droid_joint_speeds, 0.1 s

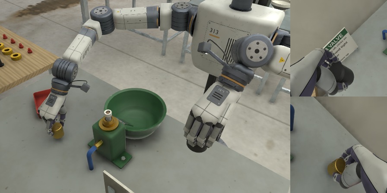R joints 81 57 -92 79 75 -43 19, 667 -370 835, 0 0 -100, 99 15 0, 17, tips 14 31 123, 14 81 124, 6 45 63, -10 43 56, -22 42 51. L joints 106 40 -85 106 75 -81 58, 567 114 1072, 0 0 -100, -99 17 0, 47, tips 14 -13 124, 21 -75 125, 4 -76 125, -12 -68 121, -28 -70 110. Torso joints 625. Base. Camera 962 214 1508, -63 -42 -65, -59 81 5

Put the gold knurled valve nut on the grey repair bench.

[-0.08, -0.04, -0.02, -0.02, -0.19, 0.05, 0.27, 0.98, 0.000, 0.000, 0.000, 0.000, 0.000, 0.000, 0.000, 0.000, 0.000, 0.000, 0.000, 0.000, 0.000, 0.000, 0.000, 0.00, 0.00, 0.00, -0.01, 0.00, 0.00, -0.01, 0.67, 0.000, 0.000, 0.000, 0.000, 0.000, 0.000, 0.000, 0.000, 0.000, 0.000, 0.000, 0.000, 0.000, 0.000, 0.000, 0.000, 0.000, 0.000, 0.00]
